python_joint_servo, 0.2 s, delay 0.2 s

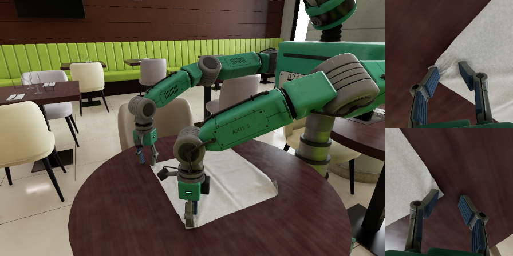R joints 91 3 50 31 -54 -71 -27, 700 -181 768, 0 0 -100, 76 -65 0, 36. L joints 98 3 42 49 -48 -62 -3, 664 146 762, 0 0 -100, -57 -82 0, 35. Torso joints 238. Base. Camera 857 576 1219, -39 -84 -38, -91 42 -1
right.servo_j([1.591, 0.045, 0.877, 0.546, -0.946, -1.246, -0.475])
right.gripper.move(0.036)
left.servo_j([1.716, 0.053, 0.725, 0.853, -0.844, -1.086, -0.059])
left.gripper.move(0.035)
torso.move(0.238)
base.move(0.000, 0.000, 0.000)

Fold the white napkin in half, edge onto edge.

right.servo_j([1.580, 0.044, 0.871, 0.554, -0.947, -1.228, -0.467])
left.servo_j([1.692, 0.055, 0.725, 0.806, -0.838, -1.098, -0.094])
left.gripper.move(0.058)
